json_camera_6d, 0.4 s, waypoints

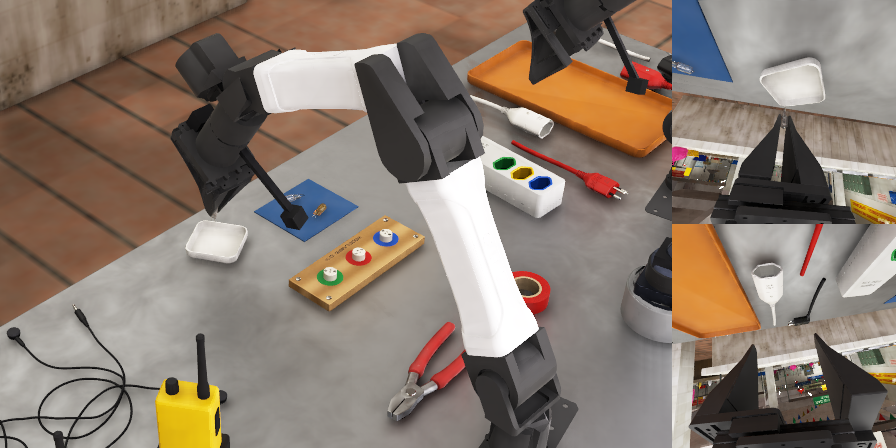R 312 -230 1653, -61 36 71, -54 47 -70, 75. L -158 -22 1459, -40 42 81, -71 41 -57, 9. Camera 1777, 3 -79 -61
{"right": {"position": [0.312, -0.230, 1.653], "rotation": [0.580, 0.809, 0.093, -0.540, 0.467, -0.700], "gripper": 0.075}, "left": {"position": [-0.158, -0.022, 1.459], "rotation": [0.575, 0.807, -0.133, -0.711, 0.414, -0.568], "gripper": 0.009}}

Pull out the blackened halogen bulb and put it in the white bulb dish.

{"right": {"position": [0.312, -0.230, 1.653], "rotation": [0.580, 0.809, 0.093, -0.540, 0.467, -0.700], "gripper": 0.075}, "left": {"position": [-0.162, -0.005, 1.469], "rotation": [0.578, 0.806, -0.127, -0.707, 0.416, -0.572], "gripper": 0.005}}
